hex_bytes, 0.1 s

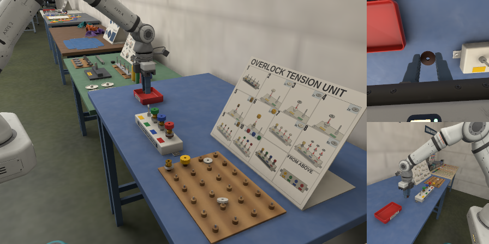R -154 404 1126, -1 100 -1, 45 0 -90, 26. Camera 497, 0 44 90, 100 1 0

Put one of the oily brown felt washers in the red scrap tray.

8496EB83F7F17F5802D13
